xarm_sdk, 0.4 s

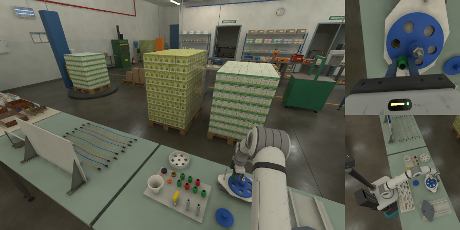R 674 -121 76, 0 0 -100, -100 4 0, 28. Base. Camera 14 164 838, 87 14 -48, 15 -99 0
arm.set_servo_cartesian([674.3, -120.8, 75.9, 179.9, -0.1, -92.0])
arm.set_gripper_position(219)
base.move(0.0, 0.0, 0.0)

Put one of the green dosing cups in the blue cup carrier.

arm.set_servo_cartesian([673.5, -120.9, 75.6, 179.9, -0.1, -92.0])
arm.set_gripper_position(335)
base.move(-0.1, 0.0, 0.0)
